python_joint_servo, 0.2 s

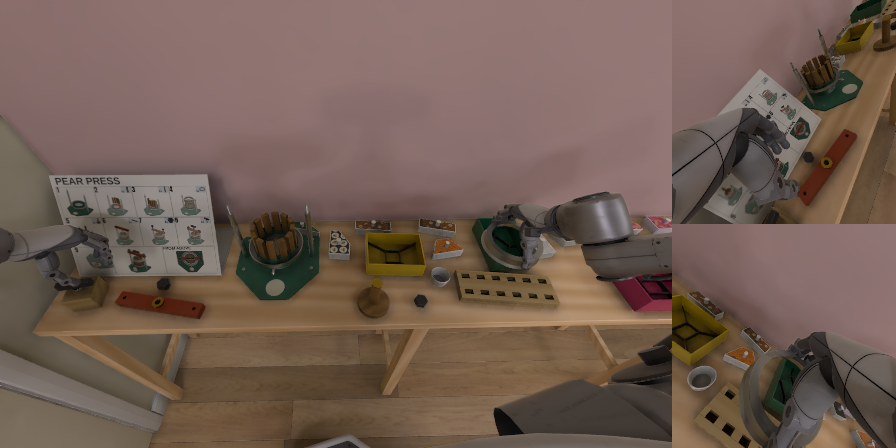R joints 11 104 -61 120 8 -28 103, 453 -545 1030, 0 0 -100, 97 -25 0, 104, tips 8 -19 128, 26 119 131, 6 120 131, -11 118 129. L joints 53 83 -73 107 94 -31 -13, 606 400 1058, 0 0 -100, -72 70 0, 48, tips 13 -18 134, 24 -83 136, 6 -83 135, -11 -84 131. Torso joints 901. Base. Head -15 48. Camera 131 -21 1598, 64 -17 -75, -26 -97 0
right.servo_j([0.184, 1.809, -1.065, 2.097, 0.137, -0.496, 1.802])
right.gripper.move(0.104)
right.move_thumb(0.008, -0.019, 0.128)
right.move_index(0.026, 0.119, 0.131)
right.move_middle(0.006, 0.120, 0.131)
right.move_ring(-0.011, 0.118, 0.129)
left.servo_j([0.932, 1.456, -1.274, 1.873, 1.639, -0.542, -0.233])
left.gripper.move(0.048)
left.move_thumb(0.013, -0.018, 0.134)
left.move_index(0.024, -0.083, 0.136)
left.move_middle(0.006, -0.083, 0.135)
left.move_ring(-0.011, -0.084, 0.131)
torso.move(0.901)
base.move(0.000, 0.000, 0.000)
head.move(-0.263, 0.839)

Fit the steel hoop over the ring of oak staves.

right.servo_j([0.290, 1.777, -1.051, 2.236, 0.295, -0.680, 1.685])
right.move_thumb(0.005, 0.011, 0.134)
right.move_index(0.023, 0.100, 0.136)
right.move_middle(0.007, 0.107, 0.133)
right.move_ring(-0.010, 0.109, 0.131)
left.servo_j([0.931, 1.456, -1.273, 1.872, 1.640, -0.542, -0.234])
base.move(0.000, 0.000, 0.001)
head.move(-0.260, 0.838)
